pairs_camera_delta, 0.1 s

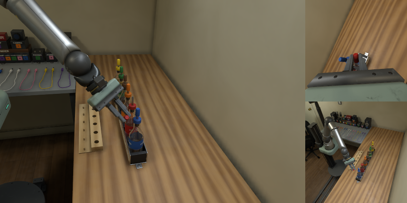R -94 50 719, 61 75 26, -65 66 -37, 15. Base. Camera 655, 9 -84 -53

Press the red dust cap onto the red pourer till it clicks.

position x=+4 y=-29 z=+8 rotation rx=-7.2 ry=-3.1 rz=-9.3 grip=-15 | base forward=+0 left=+0 turn_left=+0.0
